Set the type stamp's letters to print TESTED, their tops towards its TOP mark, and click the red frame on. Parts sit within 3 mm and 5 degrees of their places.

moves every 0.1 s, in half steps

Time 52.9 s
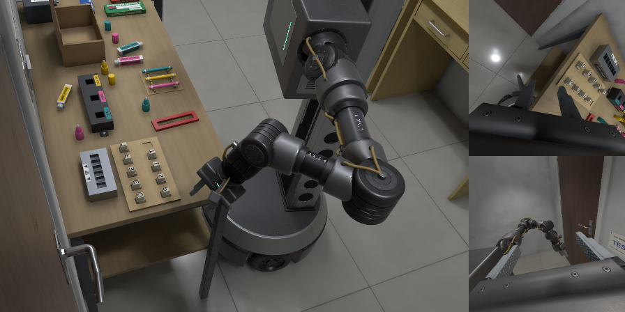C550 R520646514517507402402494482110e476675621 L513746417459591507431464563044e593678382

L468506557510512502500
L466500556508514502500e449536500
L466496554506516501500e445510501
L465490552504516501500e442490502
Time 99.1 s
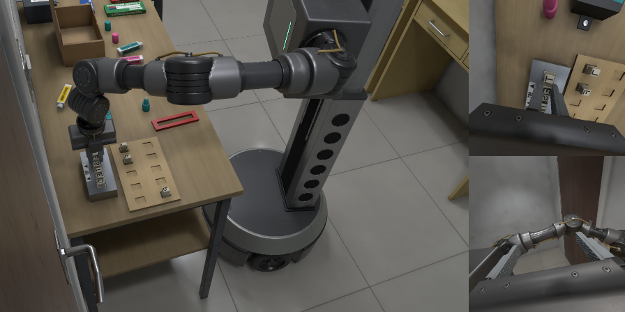C550 R520646514517507402402494482110e476675621 L442759452499600502594500535016e501667439

L500508500
hold
hold
L500500500
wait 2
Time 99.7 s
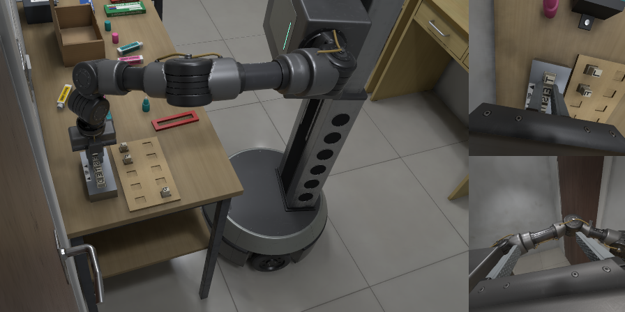C550 R520646514517507402402494482110e476675621 L442760452499600502594500535016e500668439

L500500500500500500510
hold
hold
hold
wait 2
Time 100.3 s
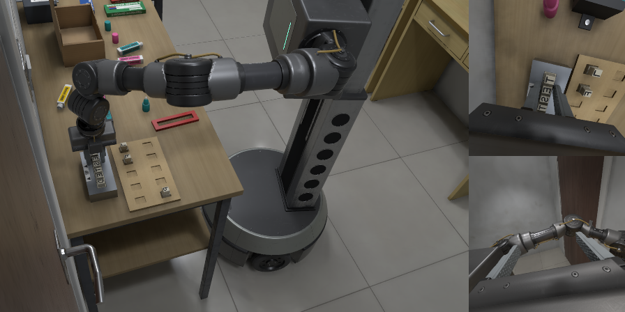C550 R520646514517507402402494482110e476675621 L442760452499600502594500535026e500668439

L502496500500500500528
L502490500
L502478502
L503464505502496500500
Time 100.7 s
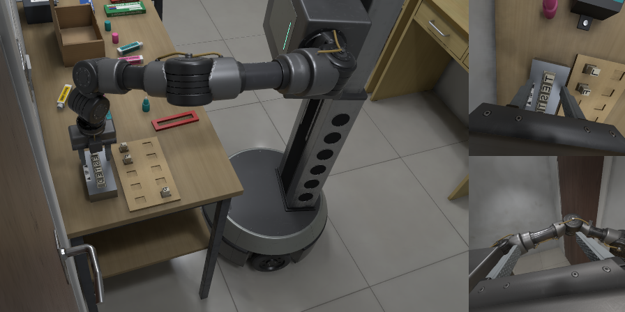C550 R520646514517507402402494482110e476675621 L442758452499600502594500535054e501667439

L511454515502486500500
L529452528504474503500
L547458551507458506500
L565472569511442508500
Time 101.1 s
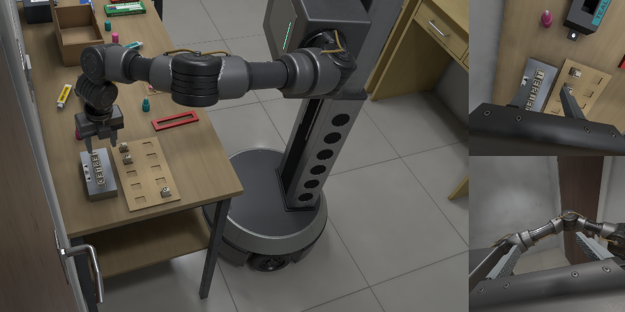C550 R520646514517507402402494482110e476675621 L447749458496600505586501551054e505661432

L578484586511432508500
L585494593510426510500
L586498596510426512500
L587500594510426512500e496486511
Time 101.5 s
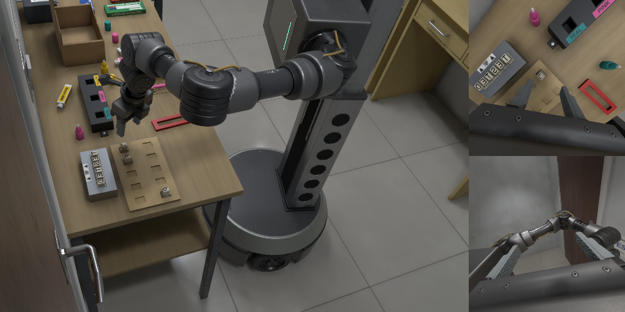C550 R520646514517507402402494482110e476675621 L464747476485599507551502586054e509664424

L585502591507428514500e478472545
L584504587505428513500e463466578
L581514584503428513500e454456615
L570532574501428515500e450454653
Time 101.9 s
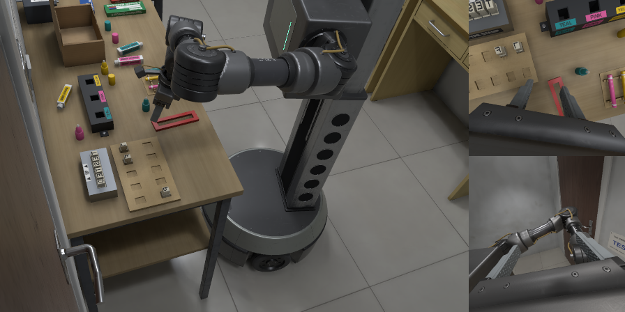C550 R520645514517507402402494482110e476675621 L479747492474596502510501600054e503656438

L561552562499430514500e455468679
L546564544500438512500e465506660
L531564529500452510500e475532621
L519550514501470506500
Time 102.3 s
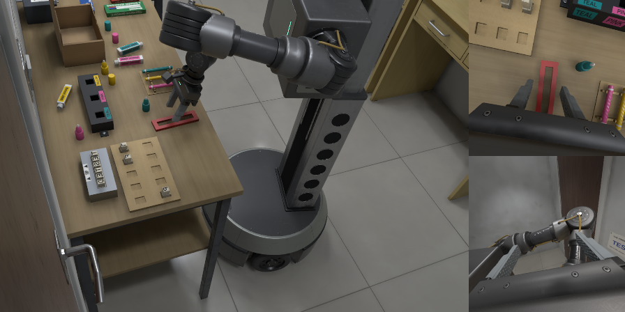C550 R520645514517507402402494482110e476675621 L490758503467594488465500594054e495656470

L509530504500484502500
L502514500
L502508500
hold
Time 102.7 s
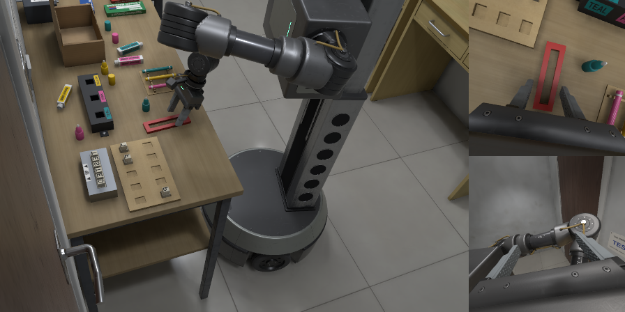C550 R520646514517507402402494482110e476675621 L492764504467593484456500590054e494660474

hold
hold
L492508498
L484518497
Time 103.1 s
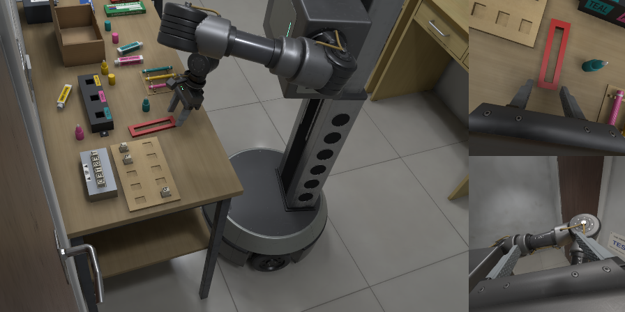C550 R520646514517507402402494482110e476675621 L491765504467593484456500590054e494660474

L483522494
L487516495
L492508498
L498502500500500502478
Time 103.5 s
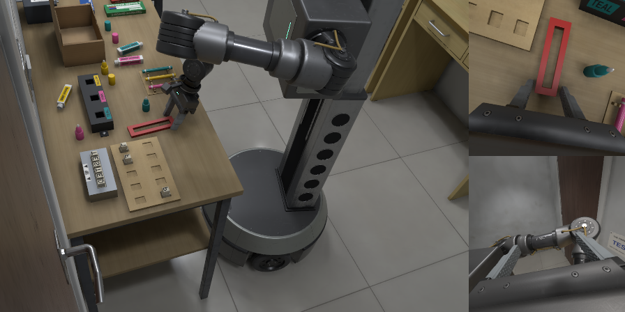C550 R520646514517507402402494482110e476675621 L489768504468593484456500590054e493664472

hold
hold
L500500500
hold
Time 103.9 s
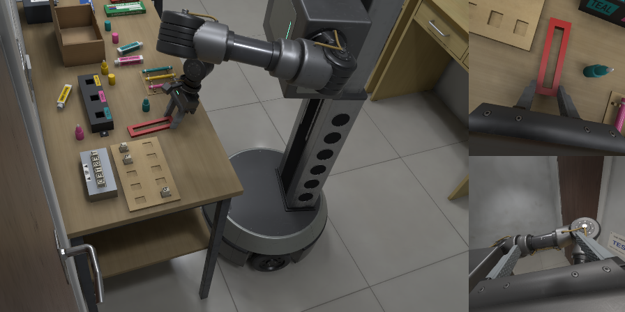C550 R520646514517507402402494482110e476675621 L489768504467593484456500590041e493664473

hold
L500498500
L500492500
L498480498500502500500
L493460492500510500500
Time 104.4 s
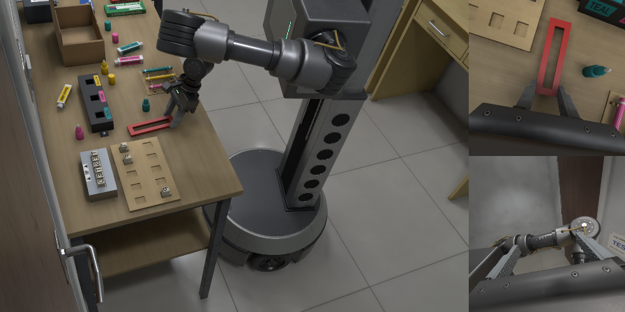C550 R520646514517507402402494482110e476675621 L488767503467593484456500590041e494662472

L487440485500522500500
L474424470500538498500
L463422453498552498500
L450434436500564500500e555462342
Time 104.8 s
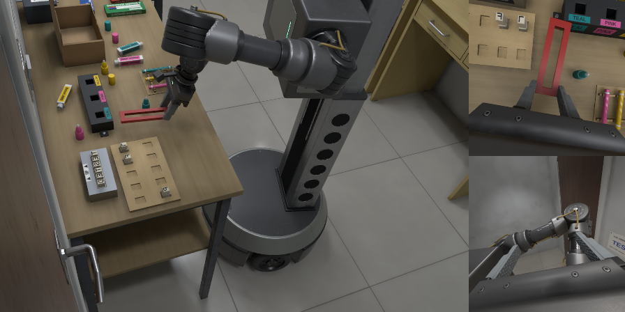C550 R520645514517507402402494482110e476675621 L483753498465593492480500598041e499651455

L440456424500570500500e566490330
L432476412500572500500e576516330
L429492410500570500500
L426500405500570500500
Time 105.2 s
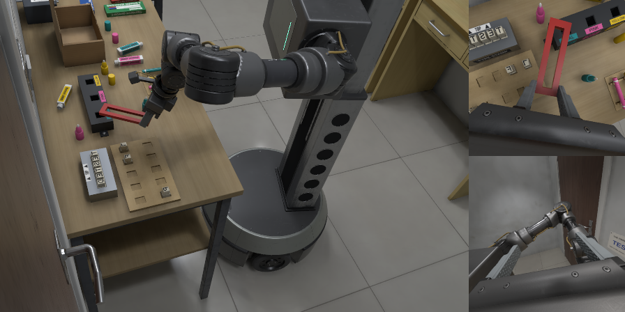C550 R520646514517507402402494482110e476675621 L472746483465593508522500598041e513653423

L426498405500572500500
L428500403502572500500
L429500401502574502500e517512477
L432508406500572502500e493512503
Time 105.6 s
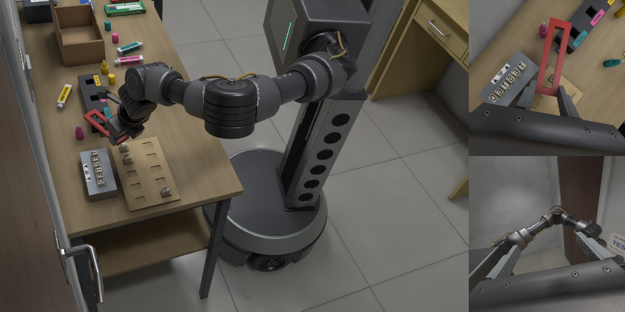C550 R520645514517507402402494483110e476675621 L455747461475593526571499571041e521658411

L438516418500566502500e470522524
L452526435498554502500e465532530
L467528454500538502500e468534528
L484524476500522502500e477528520
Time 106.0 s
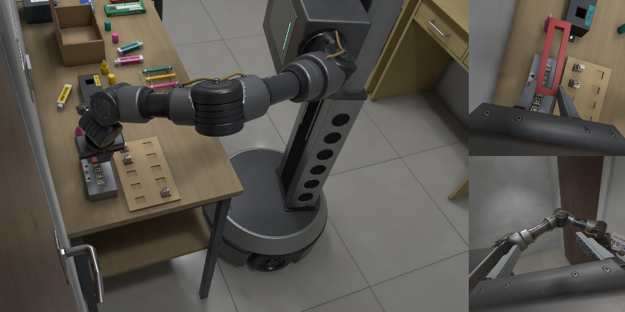C550 R520646514517507402402494482110e476675621 L445751447486593534592500539041e515663416

L494516491e490516508
L500510498e498508502
L500506500498500500500e498510500
Le498504502
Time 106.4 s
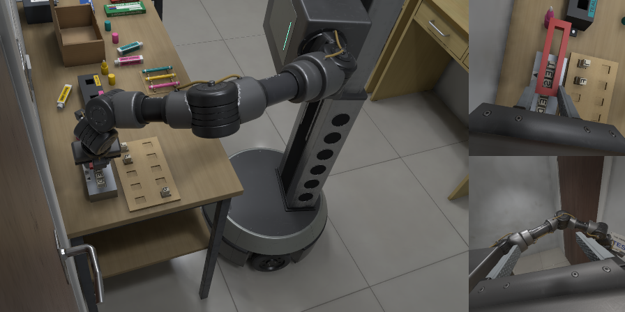C550 R520645514517507402402494482110e476675621 L444754446487593534594500535041e514666417

hold
hold
hold
hold
L506496489
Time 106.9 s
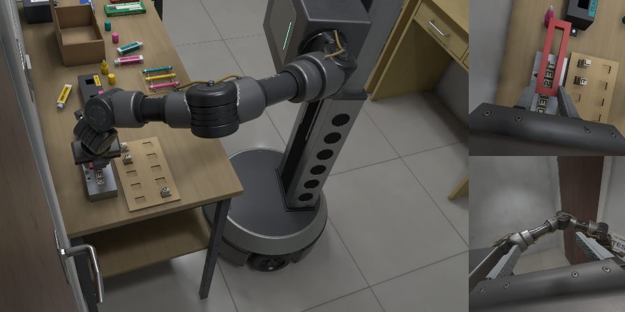C550 R520646514517507402402494482110e476675621 L444754446487593534594500535041e514666418

L512496474502500500500
L518492451
L523492437
L522494441e524506472
